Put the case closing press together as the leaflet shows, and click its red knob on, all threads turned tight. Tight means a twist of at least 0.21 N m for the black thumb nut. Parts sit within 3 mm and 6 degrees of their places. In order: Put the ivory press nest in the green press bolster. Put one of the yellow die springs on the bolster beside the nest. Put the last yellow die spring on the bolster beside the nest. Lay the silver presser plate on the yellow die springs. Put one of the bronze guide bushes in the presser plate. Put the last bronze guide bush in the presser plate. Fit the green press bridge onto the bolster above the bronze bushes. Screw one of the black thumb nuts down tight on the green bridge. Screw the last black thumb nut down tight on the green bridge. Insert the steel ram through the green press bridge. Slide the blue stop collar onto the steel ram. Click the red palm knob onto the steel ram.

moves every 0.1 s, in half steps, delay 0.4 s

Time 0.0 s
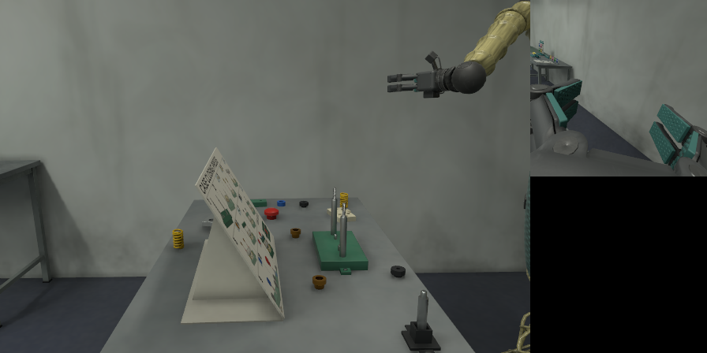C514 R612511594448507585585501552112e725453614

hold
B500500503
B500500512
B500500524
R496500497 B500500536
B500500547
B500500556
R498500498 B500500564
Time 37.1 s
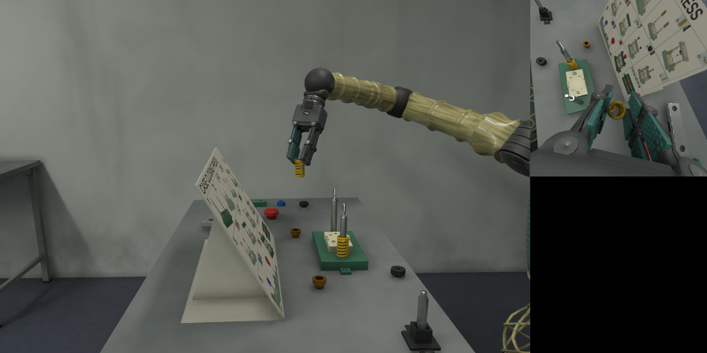C514 R528556532470584454416499554027e626528643

R545512487
R524508494
R507504497500500498500
hold
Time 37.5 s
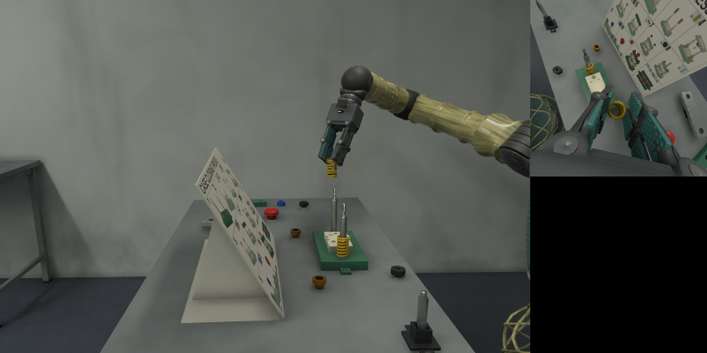C514 R549556526463583459424499566027e636531648

hold
R487500483
R476502469
R473508464
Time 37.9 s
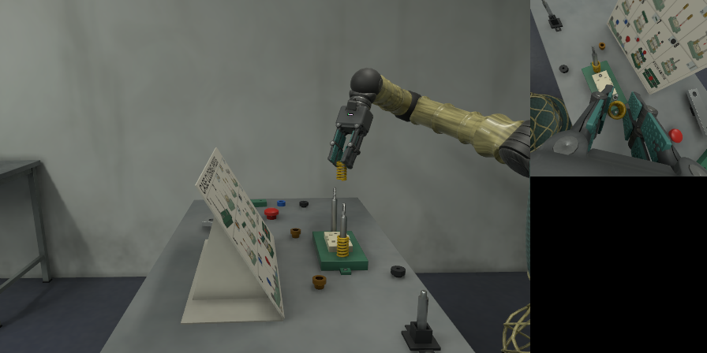C514 R552557525464584459424500565027e637532649

R477512471
R489526485
R497540495
R500544498
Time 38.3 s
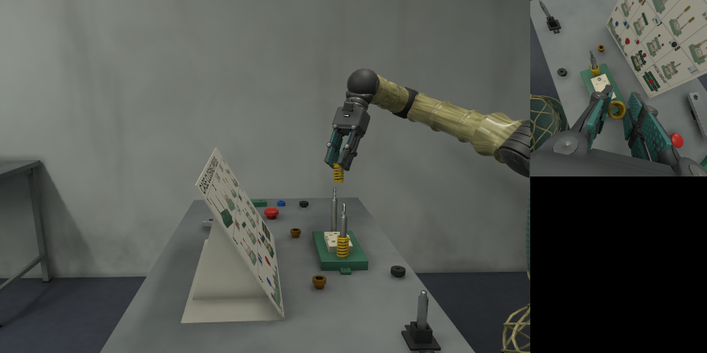C514 R548558520465584459424500565027e631527645

R502542498
R502546498
R500554500502500500500
R500562500
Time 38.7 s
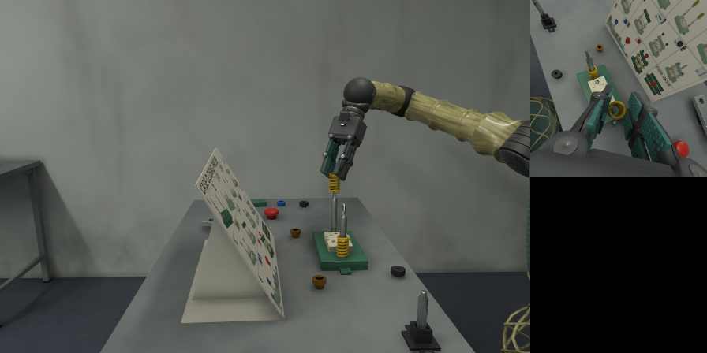C514 R547566518464584458424500565027e629528645

R502566500
R502566500
R500562500
R500548498
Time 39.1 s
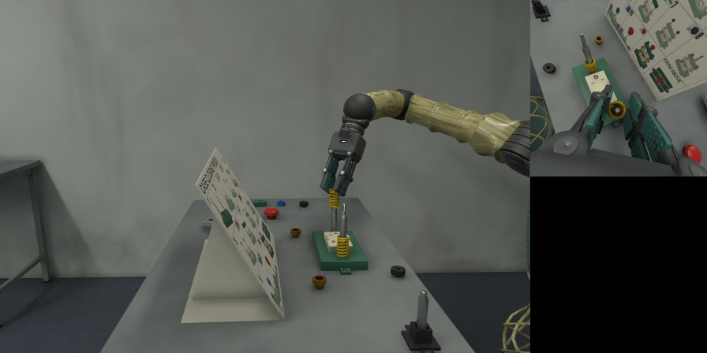C514 R546576518464584459424500565027e629530645

R502532498
R502518500
R500512500
hold
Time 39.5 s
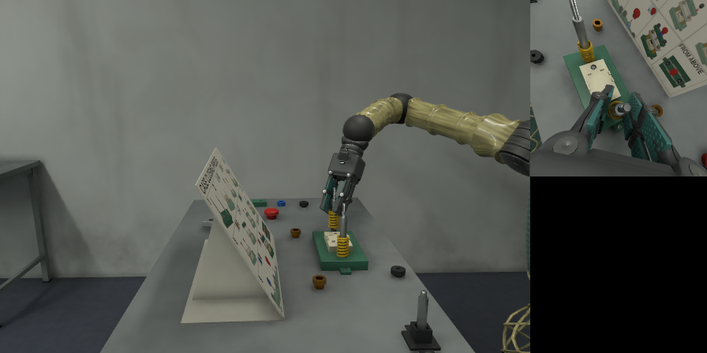C514 R546590518464584459424500565027e628534645

R500506498
hold
hold
R500502498500500500519
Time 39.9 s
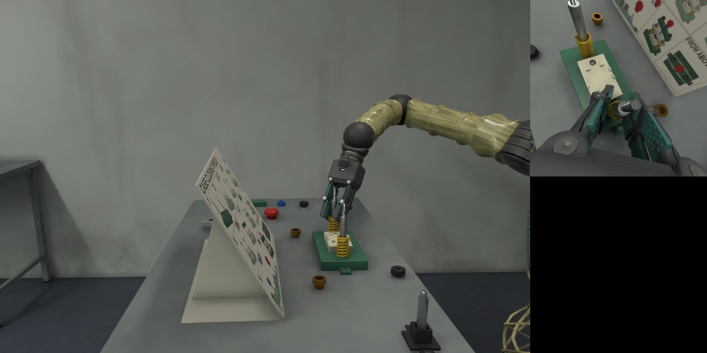C514 R547593518464584459424499565027e628535645

R500500498
hold
R500492498
R500474500
R500450500
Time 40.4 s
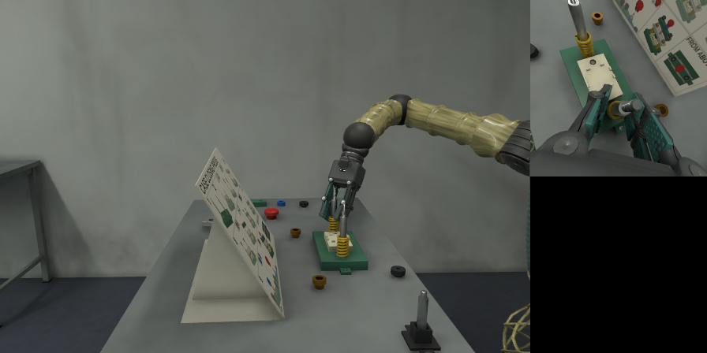C514 R547594518464584459424499565047e628535645

R500424498e502490498
R500408498e503480496
R498404500e503474496
R494410501
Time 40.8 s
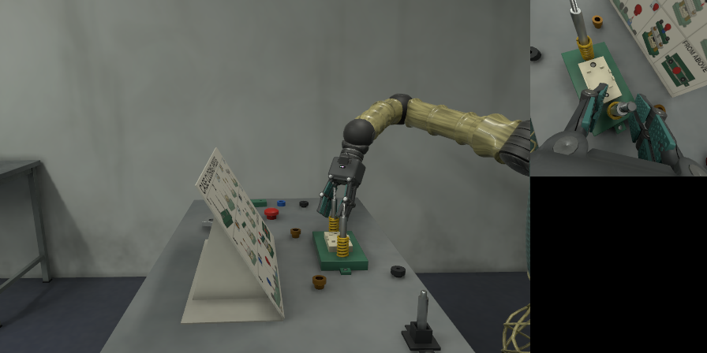C514 R547590518464584459424499565046e628534645

R477432512500498498500
R456456524
R433478538503494496500
R417496547505488497534
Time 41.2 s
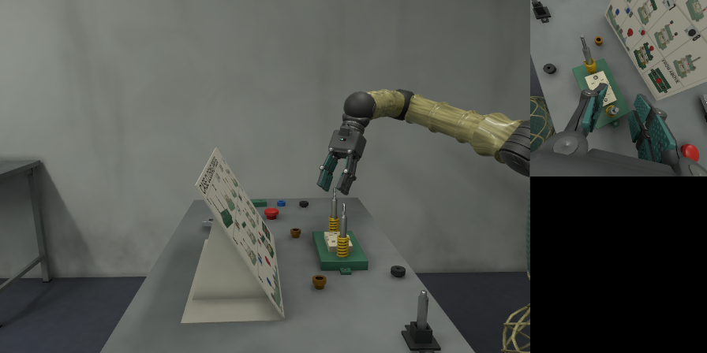C514 R546570518464584459424499565046e629530645

R411510549507486497500
R411518549507488497500
R413524550507488495500
R413528550507486495500
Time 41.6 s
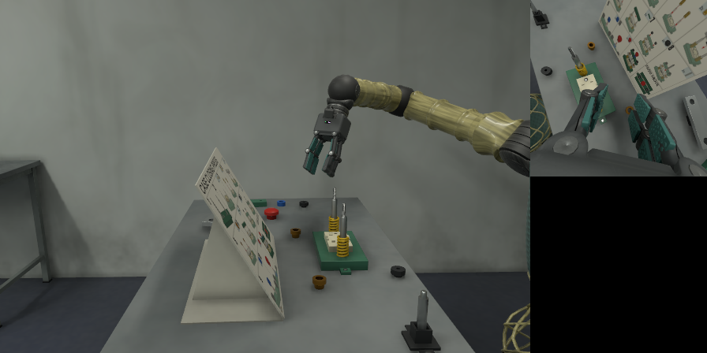C514 R535562525467585459422500562046e627527644

R415532548507486497500
R415534548506488499500
R415536548508488500500
R415538548509488498500
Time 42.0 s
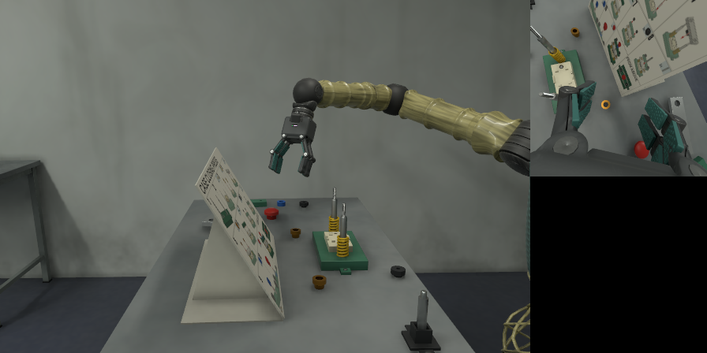C514 R516566536475588460416500554080e621525640

R417540547509488498500e448510465
R419542547509488498500
R419544547506488499500
R418544545508486500500
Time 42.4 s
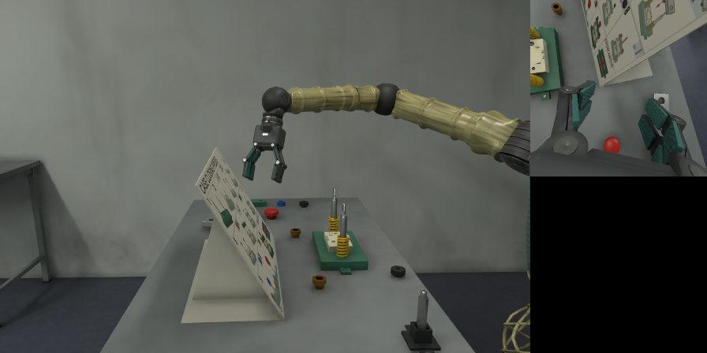C514 R497574547481590461410500545080e611524634

R422546542508488500500
R431548537508490500500
R451542529506492499500
R472532517506494501500
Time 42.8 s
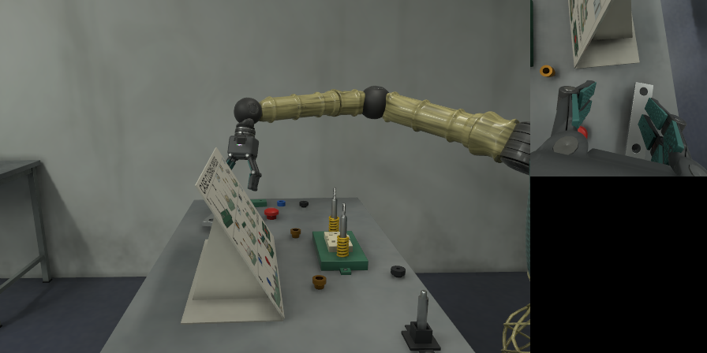C514 R476584559488593464406500534080e596527623

R487516506
hold
hold
R502498498500500500500
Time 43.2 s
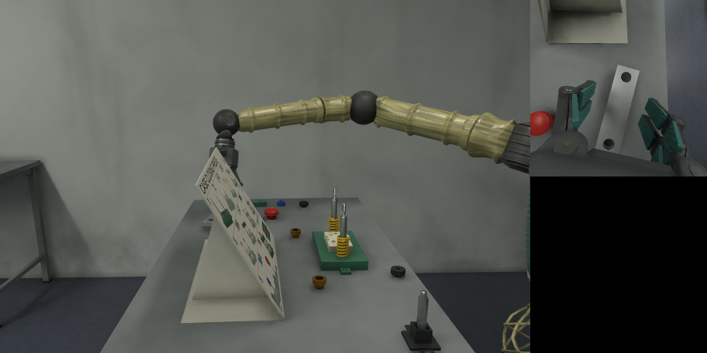C514 R465593565491594467404500527080e586531614

hold
R500502498
R500514498
R500528498
R502538498
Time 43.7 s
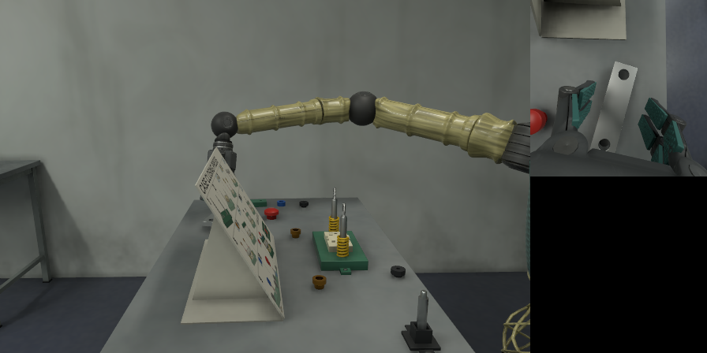C514 R464594565491594468404500527080e586531614

R502540498
R500530498
R500518498500498500488
R502508498
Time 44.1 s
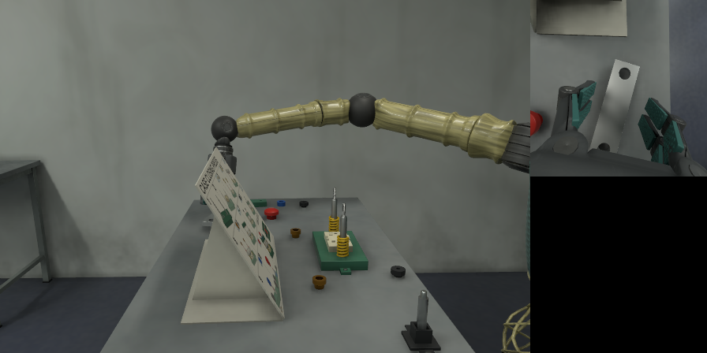C514 R464598565491594468404500527080e586532614

R502504498
hold
hold
R500498498500500500460
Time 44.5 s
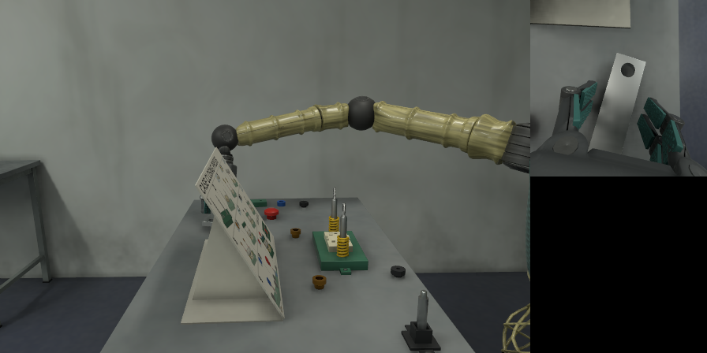C514 R464605565491594468403500526068e585535614

hold
hold
hold
hold
